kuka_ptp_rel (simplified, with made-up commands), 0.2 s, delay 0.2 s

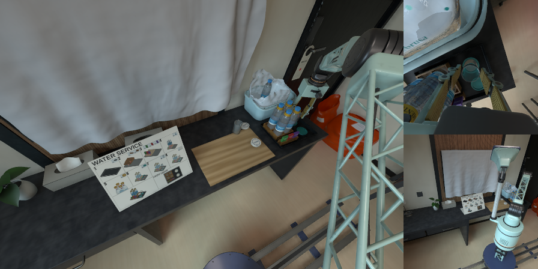R joints -2 67 54 0 59 -18, 1068 35 89, 0 0 -100, 34 -94 0, 67. Torso joints 124. Base. Camera 49 245 820, 58 30 -76, 46 -89 0

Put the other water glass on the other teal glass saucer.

PTP_REL {A1 0.00, A2 -0.62, A3 0.06, A4 0.00, A5 0.54, A6 0.00}
